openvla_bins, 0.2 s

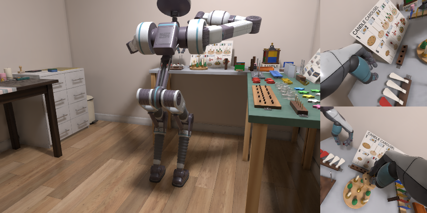R 368 -594 2124, -1 94 35, 42 -31 85, 5, tips 21 45 153, 34 69 155, 9 72 154. L 220 -584 2400, 2 97 25, -87 14 -48, 20, tips 21 -38 153, 34 -78 154, 9 -78 154. Base. Camera 1032, -2 -97 -26

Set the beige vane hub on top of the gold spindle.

128 131 129 128 128 128 0 128 128 128 128 128 128 128 128 128 128 128 128 128 128 128 43 128 128 128 128 128 128 128 128 128 128 128 128
